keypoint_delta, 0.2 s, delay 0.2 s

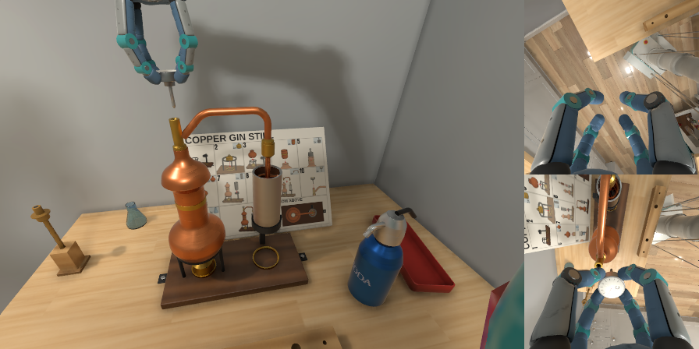R -124 28 318, 1 100 0, -46 1 -89, 28, tips 0 -20 123, 20 0 123, 0 21 123, -21 0 123. L -383 -28 15, -1 100 0, 86 1 51, 32, tips 0 23 123, 22 0 123, 0 -23 123, -23 0 123. Base. Head -40 30. Camera 472, 0 50 86, 100 0 0

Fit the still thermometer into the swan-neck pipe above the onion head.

R486512523493499488506499514t500508497i486500493m500487494r513500494 L500500500504500502496500498t500500500i500500500m500500500r500500500 B500500500
